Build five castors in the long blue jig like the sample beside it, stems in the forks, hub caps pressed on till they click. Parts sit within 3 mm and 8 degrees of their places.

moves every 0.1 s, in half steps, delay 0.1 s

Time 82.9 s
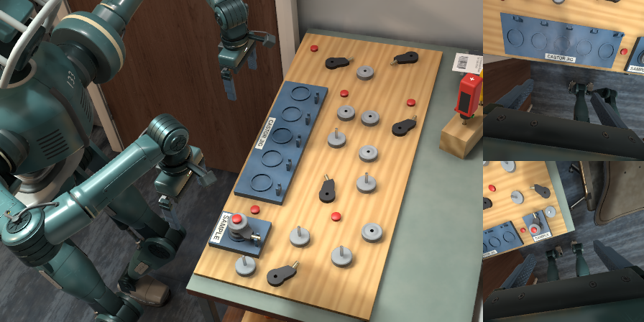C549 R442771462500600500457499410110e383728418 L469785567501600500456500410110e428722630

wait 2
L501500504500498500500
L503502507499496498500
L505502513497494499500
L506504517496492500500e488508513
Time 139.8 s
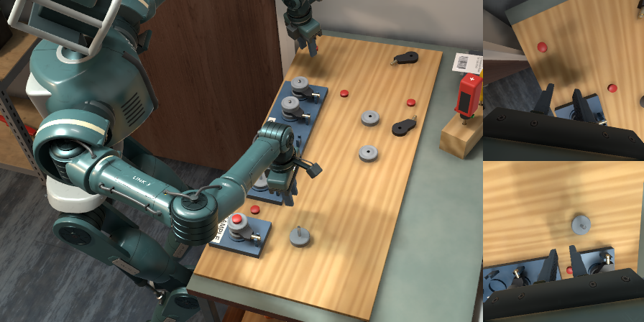C549 R494817494508600498469501405024e451746435 L513818634512599511566500424037e439752657

R517524438497494499500 L516508569512404493500e518500486
R510524464499496498500 L515514572513404495500
R503516486 L515522572514406497500
R500506496 L511532567512414498500
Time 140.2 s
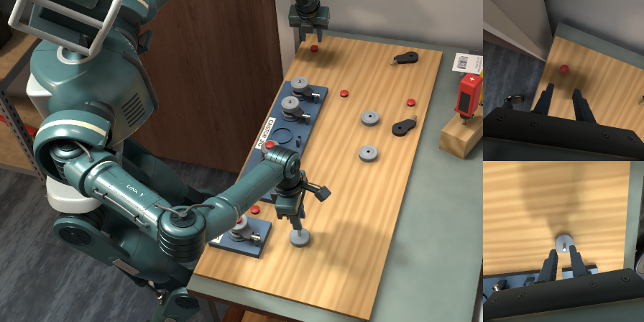C549 R497822482510599498474500403024e445747428 L517820649503597525599501485037e443752655

L507538547510438498500
L503536525506464500500
L501522508504484499500
hold
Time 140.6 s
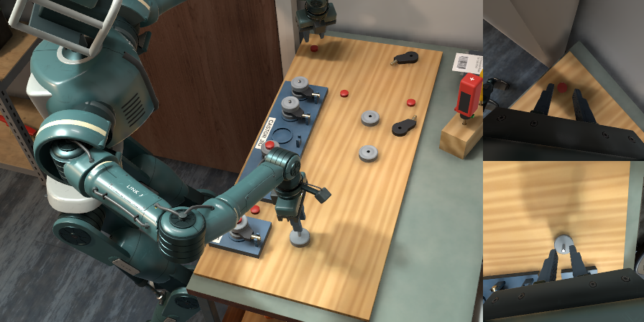C549 R497822482510599498474500403024e445748427 L518828657492595530597500525037e450757648

hold
hold
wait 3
L500498500
hold
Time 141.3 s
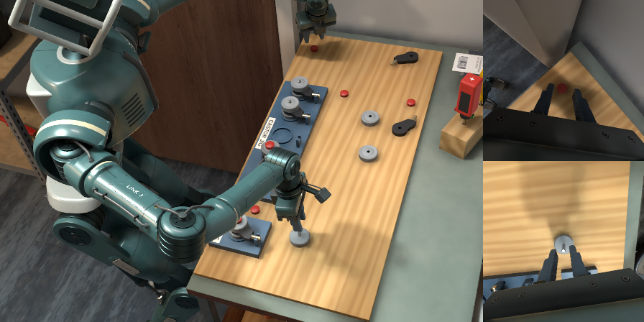C549 R497822482510599498474500403024e445748427 L518828657492595530597500526037e450757648

hold
hold
R499510503
R497520503 L500504500
R499528503 L499520503
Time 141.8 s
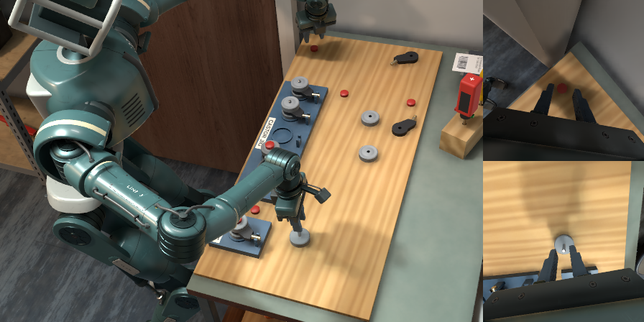C549 R497823482510599498474500403024e445748427 L518828657492595530597500526037e450757648

R500532500 L500536504
R500536500 L499540503
R500536500 L500532500
R500526500 L502520499
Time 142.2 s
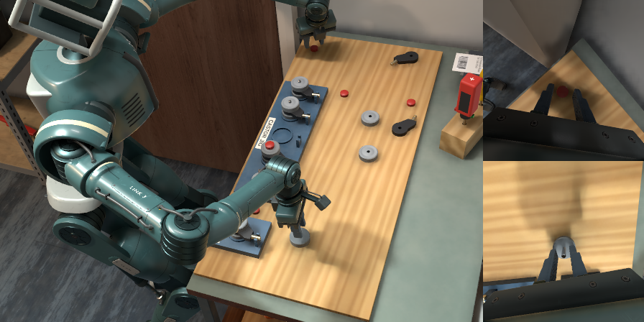C549 R497830482510599498474500403024e446751428 L518834658492595530597500526037e450760647

R500514500500500500476 L500512500498500501463
R500504500
L500500500500500500500
hold
